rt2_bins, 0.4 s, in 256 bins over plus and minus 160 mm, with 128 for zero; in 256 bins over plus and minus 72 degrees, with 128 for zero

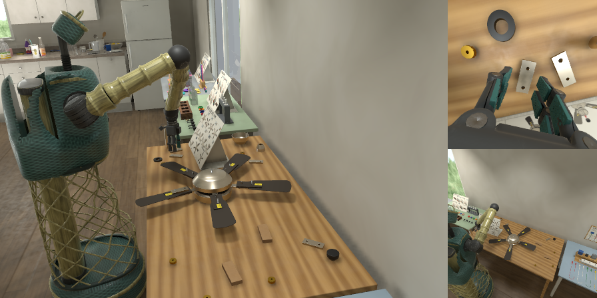R 570 60 830, 0 0 -100, 67 74 0, 49. Base. Camera 2 -2060 1708, 36 85 -39, 91 -40 -4

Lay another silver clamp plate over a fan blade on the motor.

0 127 136 126 128 128 135 144 128 128 128
